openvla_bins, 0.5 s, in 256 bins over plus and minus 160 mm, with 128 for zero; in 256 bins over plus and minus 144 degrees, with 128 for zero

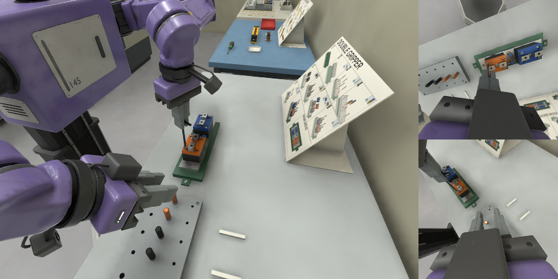R -81 81 331, 49 17 86, 72 47 -50, 26. L -71 -46 493, -4 70 71, 68 -51 54, 4. Base. Camera 471, 0 -73 -68

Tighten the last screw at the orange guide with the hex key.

128 128 128 128 128 128 72 128 129 127 128 86 89 0 128 128 128
